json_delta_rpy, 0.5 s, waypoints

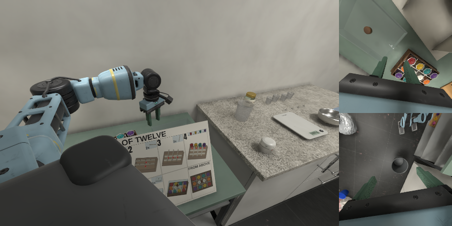R 330 -302 250, -1 1 -100, 0 100 1, 110. L 436 471 185, 0 -1 -100, -100 -5 0, 45. Base. Head 42 35. Camera 92 59 600, 61 55 -57, 67 -74 0

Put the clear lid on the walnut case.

{"right": {"position": {"x": -0.6, "y": -0.1, "z": 0.6}, "rotation": {"roll": 0.1, "pitch": -0.1, "yaw": 0.0}}, "left": {"position": {"x": 116.9, "y": -47.1, "z": -9.1}, "rotation": {"roll": 0.5, "pitch": -0.6, "yaw": -28.0}}, "base": {"forward": -0.1, "left": 0.0, "turn_left": 0.0}}
